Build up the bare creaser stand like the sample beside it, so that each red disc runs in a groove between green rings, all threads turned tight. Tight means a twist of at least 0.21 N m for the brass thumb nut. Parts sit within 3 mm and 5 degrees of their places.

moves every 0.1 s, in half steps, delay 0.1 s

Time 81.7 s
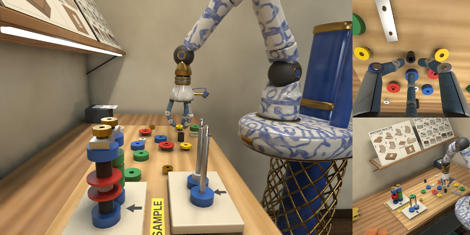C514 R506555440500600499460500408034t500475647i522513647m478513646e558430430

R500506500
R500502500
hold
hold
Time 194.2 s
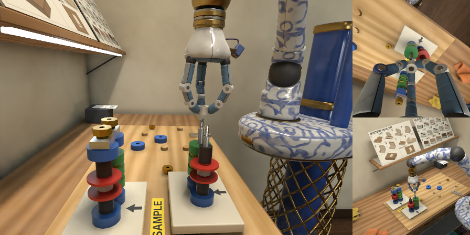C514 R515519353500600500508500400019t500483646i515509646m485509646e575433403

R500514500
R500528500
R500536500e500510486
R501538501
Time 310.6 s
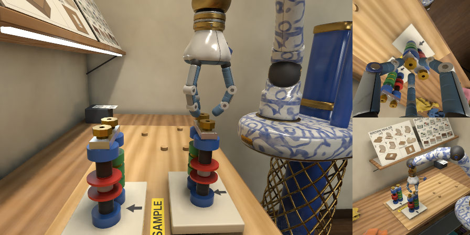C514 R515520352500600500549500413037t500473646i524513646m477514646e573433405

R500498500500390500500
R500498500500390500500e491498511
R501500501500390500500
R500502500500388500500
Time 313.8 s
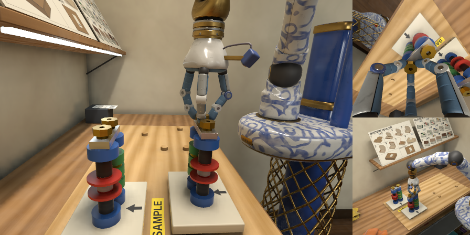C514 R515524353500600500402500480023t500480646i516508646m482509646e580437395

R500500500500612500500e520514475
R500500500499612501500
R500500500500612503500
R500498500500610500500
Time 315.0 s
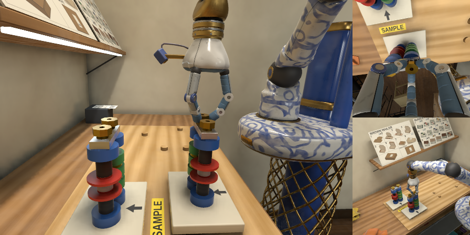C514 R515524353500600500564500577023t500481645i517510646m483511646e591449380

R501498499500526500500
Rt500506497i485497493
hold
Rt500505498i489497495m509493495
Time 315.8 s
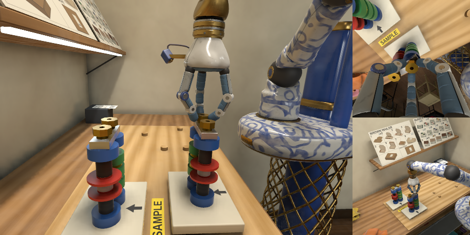C514 R515523353500600500584500554026t500479646i520510647m483511646e592451378

R500486500500452500500t500498500i500501499m497501500
R499490501501410499500t500497500i501501499m497501500
R499494501501392499500t500497500i503502500m497501500e486476523
R500498500500388500500t500497500
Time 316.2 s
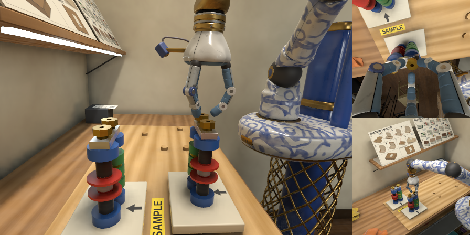C514 R515521352500600500552500585031t500477646i521512646m480512646e590447381

R501500501500386500500t500497501m498501501
R499498501500384500500m498501501
R499498501500386500500e486482523
R500500500500388500500
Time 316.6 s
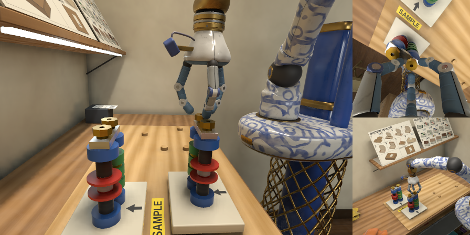C514 R515521353500600500471500596037t500474647i523513646m477513646e587442387

R500500500500388500500
R500498500500388500500
R500498500500386500500
R500500500501386499500e484490518
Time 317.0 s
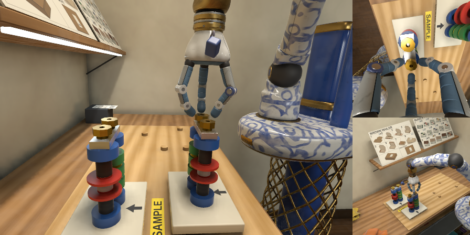C514 R515521352500600500410500544037t500473647i523513646m477514647e584438392

R499500501501388499500
R500500500500386500500
R501498501500386500500
R501498501500388500500
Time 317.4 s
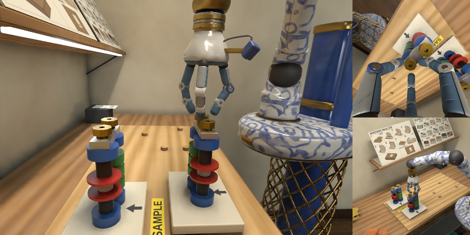C514 R515521352500600500407500462037t500473647i523513646m477514647e580436396

R500500500501386499500e486494514
R500500500501386499500
R500504500500386500500
R499506501500394500500t500502500i498499500m502499500
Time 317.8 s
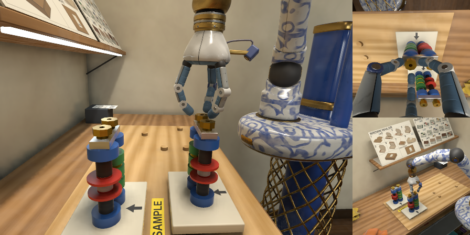C514 R515521352500600500466500406037t500473647i523513646m477514647e577434400

R500512500500432500500t500504498i495497498m505497498
R501516499t500502500i498499500m502499500
R500514500500496500500t500507500i495497500m505497500
Rt500499500
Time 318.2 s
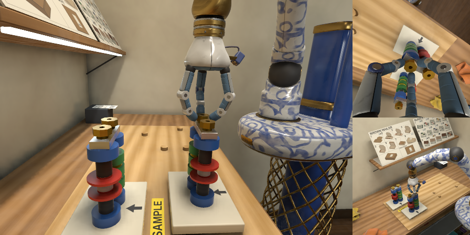C514 R515523352500600500506500400031t500476646i520511646m480512646e574434402

Rt500507496i490494495m510494495
Rt500516491i480489487m520488487
Rt500522489i475486482m525486482
R501496501500508500500t500520490i476487484m523487484
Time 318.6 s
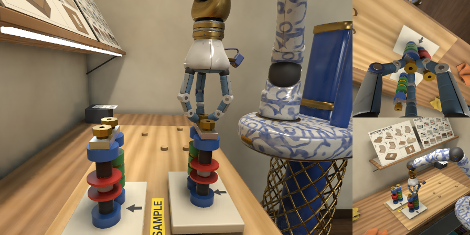C514 R515524353500600500506500400023t500479645i517509645m484509645e574434402

R500496500500544500500m523488485
R500496500500584500500e517506483
R501496499500606500500t500520490i475485483m524487484
R501496499499608501500t500522488i473484480m527485481
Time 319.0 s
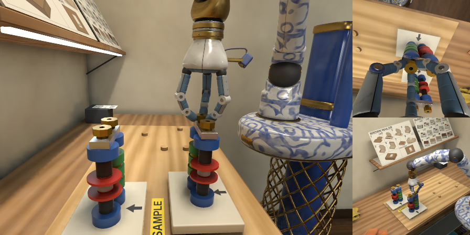C514 R515524353500600500466500406022t500480645i516509645m484509645e576435400

R501496499499608501500
R501496499499608501500
R501498499500608500500e518510479
R501498496500608500500i470489480m525484481
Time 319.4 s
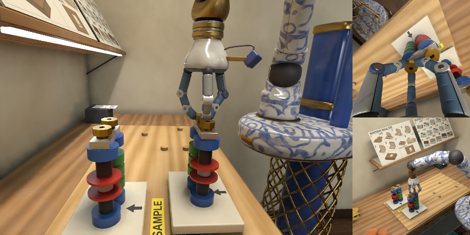C514 R515524353500600500409500459022t500480645i518506645m485510644e579436397

R501496496500608500500
R501498496500610500500
R501498496500610500500e520516475
R501496499500602500500i471491481m525480480
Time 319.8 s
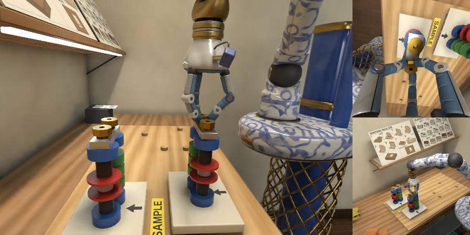C514 R515524353500600500407500536021t500481644i517503644m486514645e582438392

R500496500499566501500t500519490i471495482m523475480
Ri470498482m520471480
Ri469500482m518469480
Ri469501482m518468479
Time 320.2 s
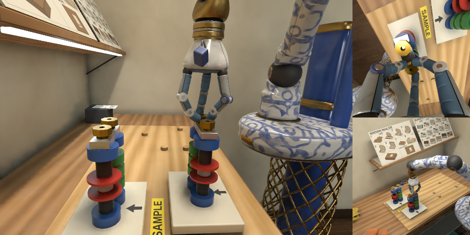C514 R515524352500600500427500568021t500482644i517500643m489518644e585441389

Rt500514492i475498486m517475484
R500494500t500505498i492499497m506492497
R500492500t500499500i501500500m500501500
R500486500i501501500m499501500
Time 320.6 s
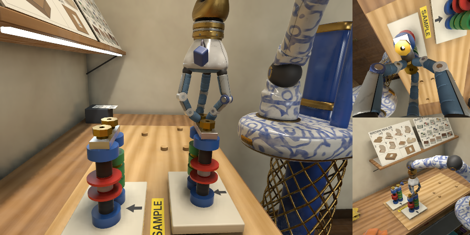C514 R515524352500600500427500568023t500481644i518500644m488518645e585440389

R501480501500494500500t500499499i501502499m499501499
R501484501500460500500t500499499i502502500m499500499
R500492500501422501500t500497500i504504501m496500500
R499496501501402499500t500496502i504507503m493498502
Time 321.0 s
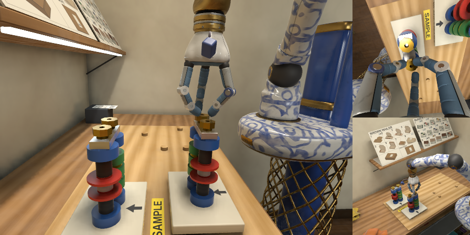C514 R515521352500600500415500552026t500479644i520502643m487519644e584439391

R500498500501398499500t500496502i503509502m492496502
R500500500500398500500t500496502i502508502m494496502e489492514
R501500501500398500500m496497501
R500500500500398500500t500498501i501503501
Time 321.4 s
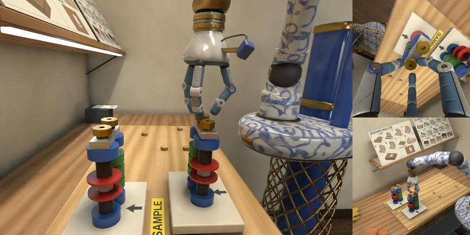C514 R515521353500600500402500480035t500475646i523511646m479515646e581437395

R499498501500398500500m498499500
R500500500501398499500
R500500500501398499500m499500500
R500502500500398500500
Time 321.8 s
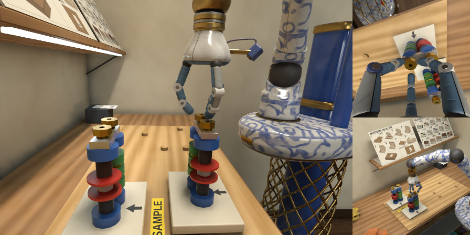C514 R515521353500600500442500418037t500473647i523513647m477513646e578435399

R500506500500406500500t500502500i498499500m502499500e490496510
R500512500500440500500t500504499i494497498m505497498
R500518500t500502500i498499500m501499500
R500512503500496500500t500506500i495497500m505497500
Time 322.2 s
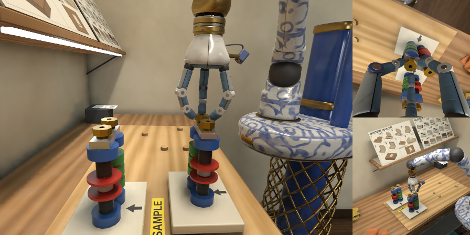C514 R515523352500600500494500400032t500476646i520512646m479512646e575434401

Rt500509500i497499501m507496501
R500500500t500505500i496498500m503498500
Rt500498500i498499500m500501500
Rt500511495i487492493m513493493
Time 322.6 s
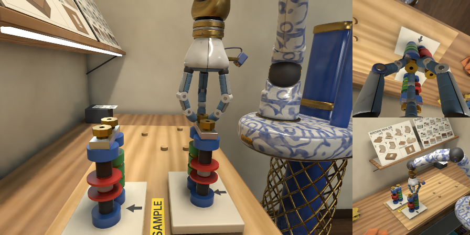C514 R515524353500600500494500400026t500479647i518511647m482510647e575434401

Rt500522488i475486484m525486484
Rt500523488i475486484m525485484
R501500499500506500500m524487485
R501498499500526500500t500524487i473485481m526485482
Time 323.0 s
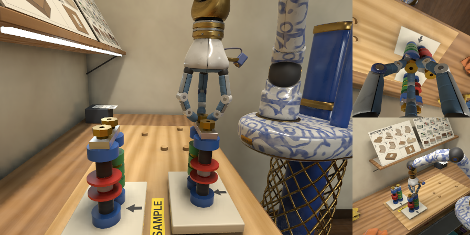C514 R515524353500600500494500400022t500480646i517509646m484509646e575434401

R501498499500548500500t500526485i470483478m529483479
R501498499500562500500t500527484i468483476m529482478
R503498497499566501500i466485476m527480478
R501498499499564501500i466488477m526478478
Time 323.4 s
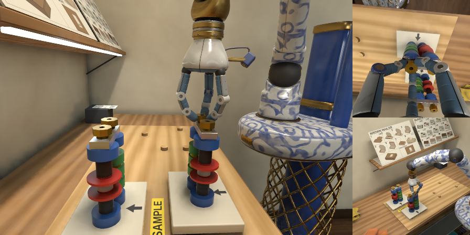C514 R515524353500600501460501409021t500481646i518504645m487513645e576435400

R500498500500560500500i466491478m525476478e513506487
R499498499500538500500t500526485i466494479m523473478
Ri465496479m521470478
Ri465498479m521469478
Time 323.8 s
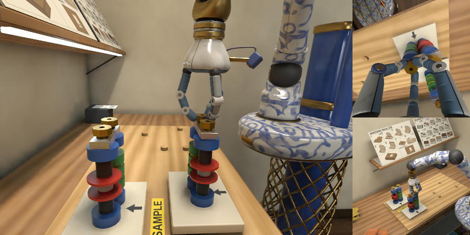C514 R516524353500600501432500427021t500481645i518501644m489516645e578436398

Ri464499479m520468477
Rt500520490i471496484m519474483
R499496499t500507497i490498496m507492496
Rt500499500i501500500m500501500
Ri501501500m499501500
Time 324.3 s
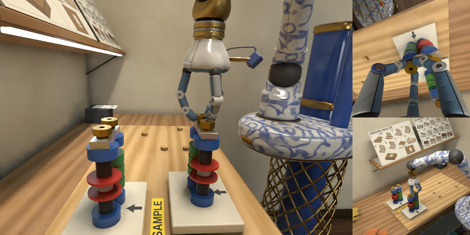C514 R515524353500600501432500427023t500480646i519500645m489516645e578436398

R499498499499502499500t500499500i501502500m498501500
R500498500t500499500i501502500m498500500
Rt500499499m498500500
hold
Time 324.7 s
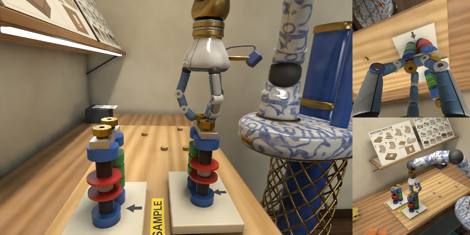C514 R515524353500600500431500428028t500477646i522502645m487517645e578436398

hold
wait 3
R500482500
R501460501t500498500i502502500m497501500
R511440514t500491501i507509501m489502501
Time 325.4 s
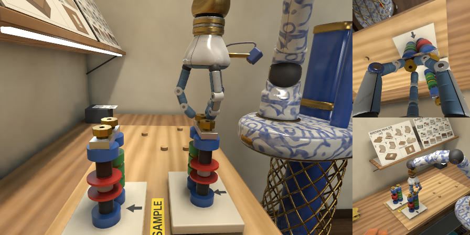C514 R515521353500600500431500428029t500477645i522502645m486517645e578435398

R527430530t500485501i511514501m483503501
R545436548t500482501i514515501m481504501
R559452565t500488500i510511500m486503500
R563470570t500494500m492502500
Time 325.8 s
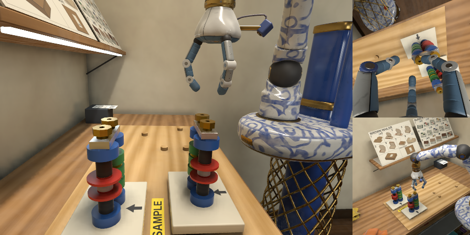C514 R522508360500600500431500428060t500460647i533516646m469520647e583428407

R562482565i503503500m496501500
R548492551
R532498535
R520502520i500501500
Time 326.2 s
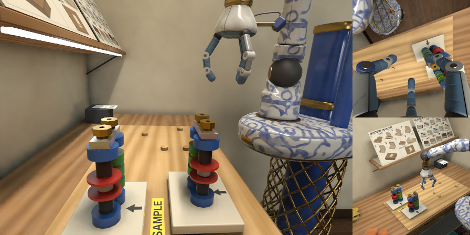C514 R534504373500600499431499427069t500457646i537521646m463522646e591421425

R510502510
R504500504
hold
hold
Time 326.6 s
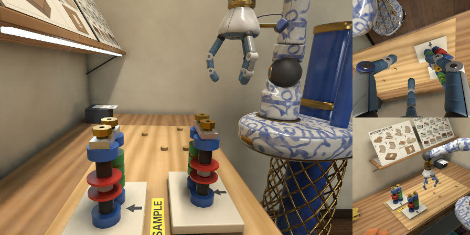C514 R536505375500600500431500428069t500457646i537521646m463522646e592420429

hold
hold
hold
hold
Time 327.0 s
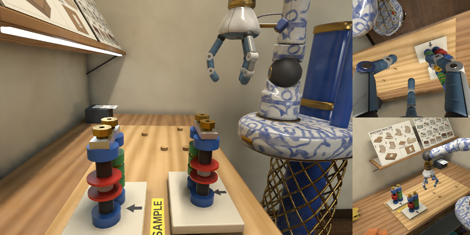C514 R536505375500600500431500428069t500457646i537521646m463522646e592420429

hold
hold
hold
hold
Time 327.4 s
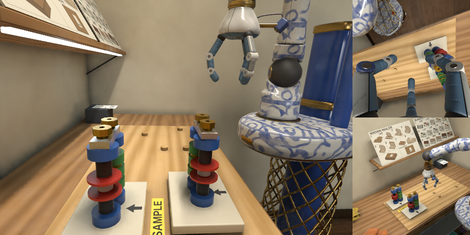C514 R536505375500600500431500428069t500457646i537521646m463522646e592420429

done
